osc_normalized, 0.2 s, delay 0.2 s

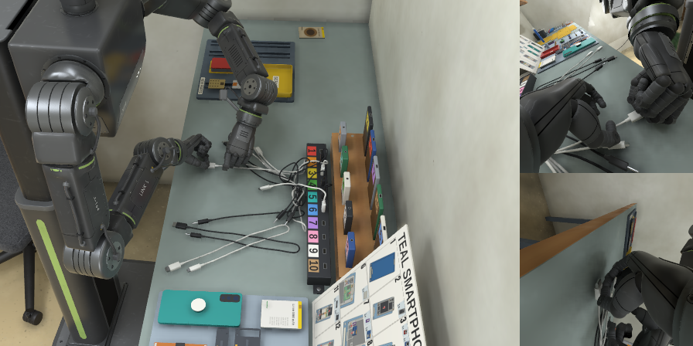R 251 123 10, 74 12 -67, -16 99 0, 0, tips 14 33 89, 17 42 90, 5 37 57, -8 35 51, -18 34 46. L 292 109 27, -36 0 -93, 0 100 0, 15, tips 14 -20 91, 14 -59 92, 5 -37 62, -9 -33 56, -19 -34 49. Base. Camera 492 -991 1109, -7 70 -71, 99 11 0

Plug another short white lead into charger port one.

[0.002, -0.004, 0.002, 0.000, 0.000, 0.000, 1.00, 0.000, 0.000, 0.000, 0.000, 0.000, 0.000, 0.000, 0.000, -0.006, 0.000, 0.006, -0.008, 0.000, 0.004, -0.006, -0.107, 0.025, -0.048, -0.003, 0.024, 0.008, 0.72, 0.000, 0.000, 0.000, 0.000, 0.000, 0.000, 0.000, 0.000, 0.000, 0.000, 0.000, 0.000, 0.000, 0.000, 0.000, 0.000, 0.000, 0.000]
